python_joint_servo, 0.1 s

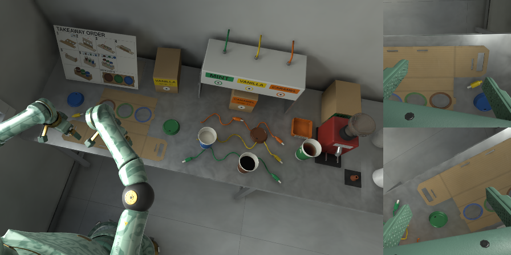R joints 110 -1 -101 56 -106 108 -153, 543 14 297, 0 0 -100, 10 100 0, 110. L joints 77 43 -63 93 125 -132 87, 510 260 221, 0 0 -100, 10 100 0, 110. Torso joints 370. Base. Camera 324 -375 1277, 35 12 -93, 36 -93 1
right.servo_j([1.921, -0.016, -1.770, 0.984, -1.847, 1.878, -2.672])
right.gripper.move(0.110)
left.servo_j([1.339, 0.759, -1.096, 1.623, 2.182, -2.298, 1.522])
left.gripper.move(0.110)
torso.move(0.370)
base.move(0.000, 0.000, 0.000)

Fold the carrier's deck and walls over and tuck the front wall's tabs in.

right.servo_j([1.922, -0.014, -1.769, 0.990, -1.847, 1.878, -2.669])
left.servo_j([1.340, 0.760, -1.097, 1.627, 2.183, -2.298, 1.524])
base.move(0.023, -0.001, 0.018)
